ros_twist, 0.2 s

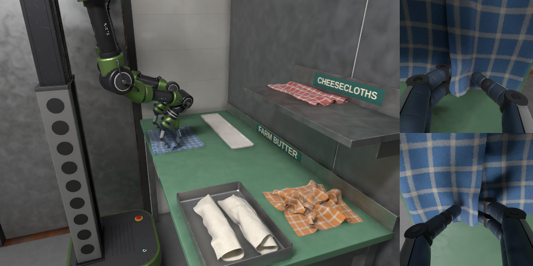R 341 -72 823, 2 0 -100, 100 0 2, 13, tips 0 -16 145, 12 14 147, -12 14 147. L 345 163 823, 2 0 -100, -100 0 -2, 13, tips 0 16 146, 12 -14 146, -12 -14 147. Base. Camera 103 -1269 1393, 28 88 -39, 95 -31 -1

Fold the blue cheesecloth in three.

right_twist: {linear: {x: 0.017, y: 0.000, z: 0.000}, angular: {x: 0.00, y: 0.00, z: 0.00}}
right_gripper: {position: 0.021}
right_thumb: {thumb_x: 0.000, thumb_y: -0.009, thumb_z: -0.001}
right_index: {index_x: 0.000, index_y: 0.007, index_z: 0.000}
right_middle: {middle_x: 0.000, middle_y: 0.007, middle_z: 0.000}
left_twist: {linear: {x: 0.019, y: 0.004, z: 0.000}, angular: {x: 0.00, y: 0.00, z: 0.00}}
left_gripper: {position: 0.023}
left_thumb: {thumb_x: 0.000, thumb_y: 0.012, thumb_z: -0.002}
left_index: {index_x: 0.000, index_y: -0.017, index_z: -0.002}
left_middle: {middle_x: 0.000, middle_y: -0.016, middle_z: -0.003}
cmd_vel: {linear: {x: 0.000, y: 0.000}, angular: {z: 0.00}}
